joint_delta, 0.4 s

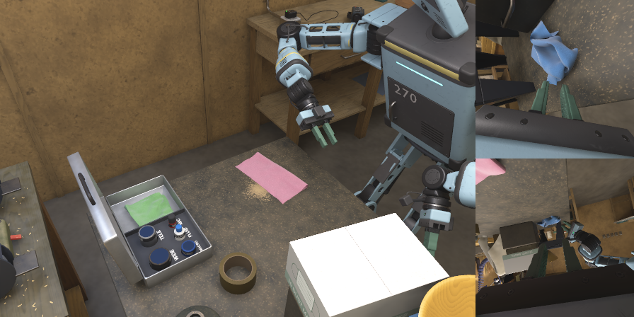R joints 100 57 -96 122 122 -22 127, 417 -60 172, 8 90 -42, -100 9 -1, 28. L joints 117 56 -134 136 -154 96 47, 410 360 68, 53 51 -68, -50 -46 -74, 22. Torso joints 438. Base. Camera 1155 638 930, -38 -66 -65, -87 50 0

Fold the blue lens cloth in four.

R478496506509505531492500 L453516510482447517506500
